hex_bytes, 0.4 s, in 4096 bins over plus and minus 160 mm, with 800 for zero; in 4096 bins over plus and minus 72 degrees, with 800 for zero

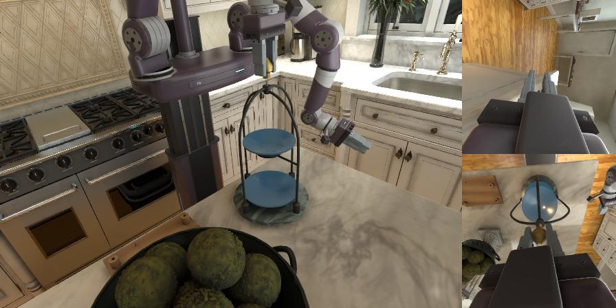R 67 172 674, -1 100 1, 69 0 72, 29. L 430 526 847, 77 44 -46, 22 -86 -45, 18. Base. Camera 587, -5 51 86, 100 10 0

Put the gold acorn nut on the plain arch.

80680C871800800800FFF800800800800800800CE1800800800
